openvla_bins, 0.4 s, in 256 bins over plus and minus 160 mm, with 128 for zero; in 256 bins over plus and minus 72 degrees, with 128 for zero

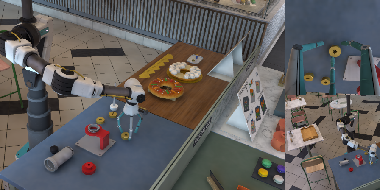R -72 209 1823, -9 84 53, -82 24 -53, 71, tips 0 -42 200, 36 21 199, -36 21 199. Base. Camera 1170, 9 -84 -53

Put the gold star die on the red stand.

126 128 127 128 128 128 103 128 128 128 128 128 128 128 128 128 128 128 128
